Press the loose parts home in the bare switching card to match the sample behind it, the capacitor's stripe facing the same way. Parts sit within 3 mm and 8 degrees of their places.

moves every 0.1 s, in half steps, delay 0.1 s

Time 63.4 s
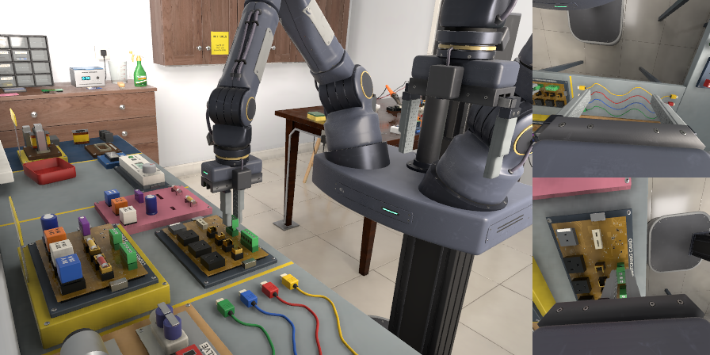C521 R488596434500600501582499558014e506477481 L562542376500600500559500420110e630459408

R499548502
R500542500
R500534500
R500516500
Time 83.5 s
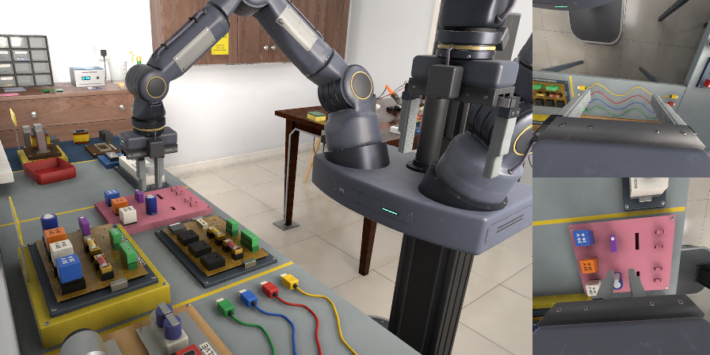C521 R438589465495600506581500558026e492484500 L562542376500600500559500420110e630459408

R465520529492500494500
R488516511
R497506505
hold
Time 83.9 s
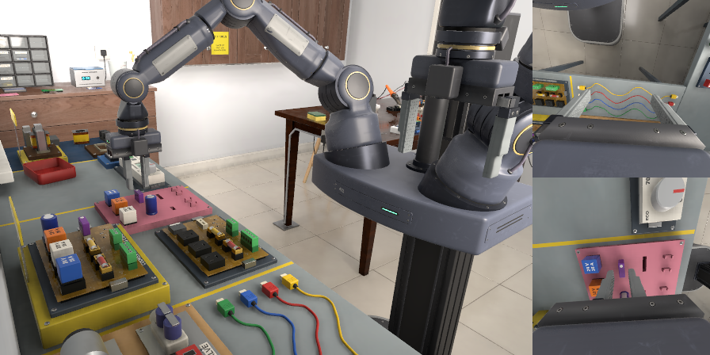C521 R430593473500600500582500558026e486490505 L562542376500600500559500420110e630459408

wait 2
R503498499
R504498498
R504498498
hold
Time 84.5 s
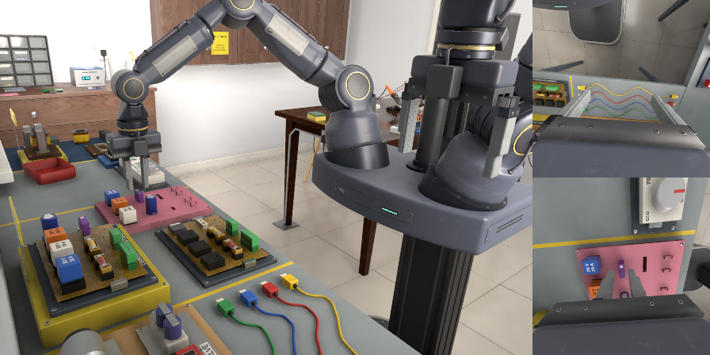C521 R430593472500600500582500558026e486490505 L562542376500600500559500420110e630459408

hold
R503518502
R502538504
R502538504
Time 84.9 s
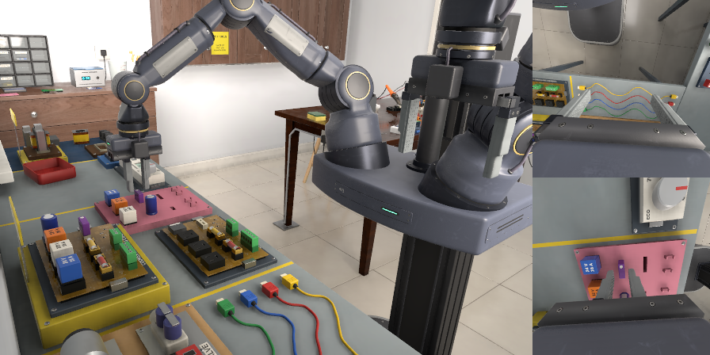C521 R430595472500600500581500558026e486490505 L562542376500600500559500420110e630459408

R501522503
hold
R502502501
hold
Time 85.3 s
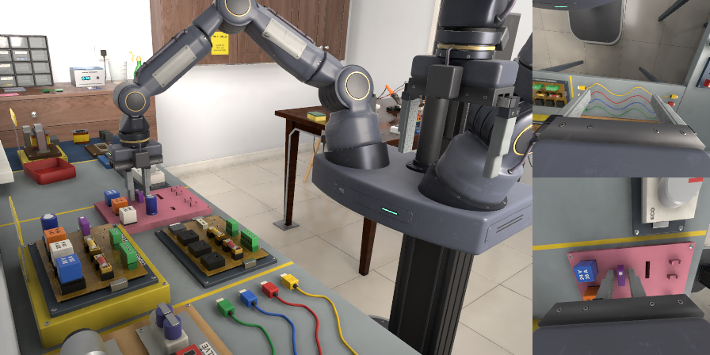C521 R430600473500600500582500558026e484493505 L562542376500600500559500420110e630459408

R502500501500500500474
hold
hold
hold
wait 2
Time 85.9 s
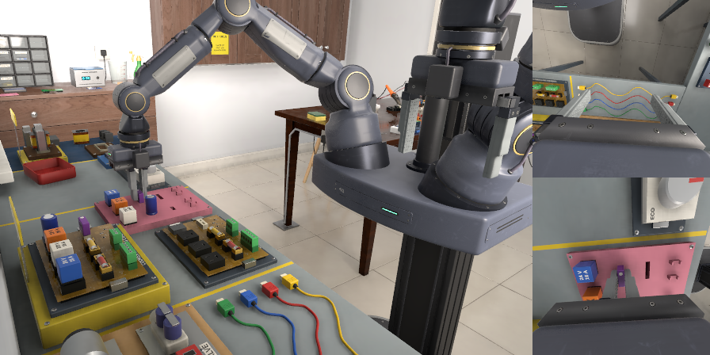C521 R430600473500600500582500558012e484493505 L562542376500600500559500420110e630459408

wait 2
R503478499
R507456497
R523434484
R545432470
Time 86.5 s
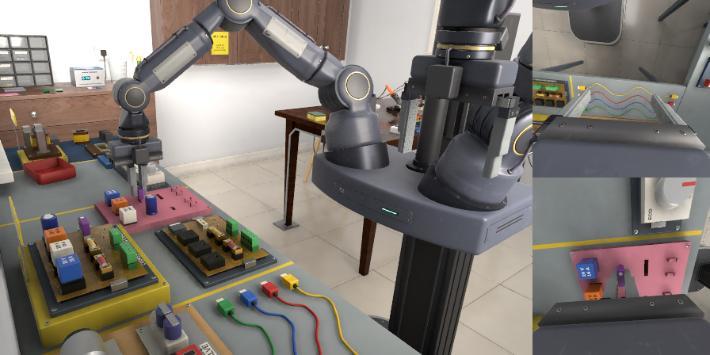C521 R430596473500600500582500558011e485491505 L562542376500600500559500420110e630459408

R569444453
R582466445
R588484439
R590494436
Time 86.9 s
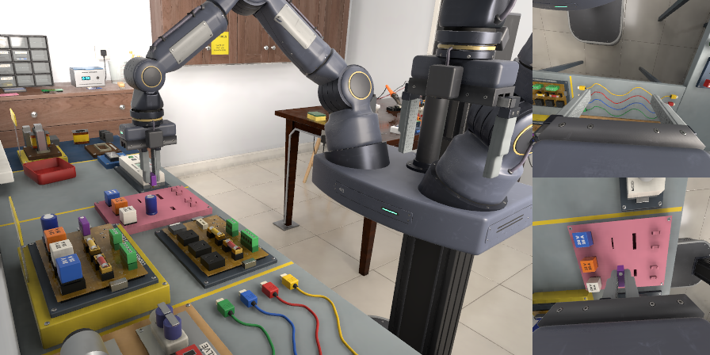C521 R442585464500600500582500558011e493481504 L562542376500600500559500420110e630459408

R591502439e531478463
R589506438
R585516440
R579530445
